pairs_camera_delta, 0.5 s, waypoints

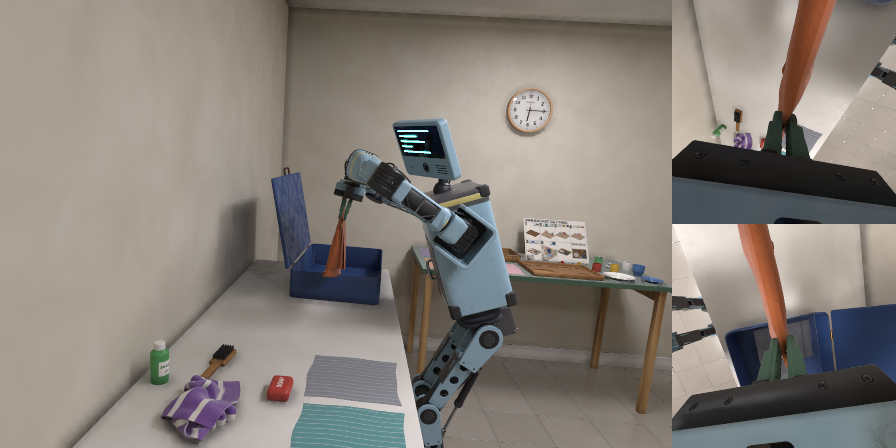R 39 -58 2022, -28 96 -5, -96 -28 4, 9. L 25 -28 1803, -27 96 -3, 96 27 -3, 7. Base. Camera 662, 6 -99 -16

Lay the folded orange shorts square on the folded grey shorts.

R: position x=+0 y=+0 z=+1 rotation rx=+0.2 ry=+0.3 rz=+0.0 grip=-4 | L: position x=-2 y=+1 z=-1 rotation rx=-0.3 ry=+0.0 rz=-0.1 grip=-3 | base forward=+9 left=-86 turn_left=+0.0
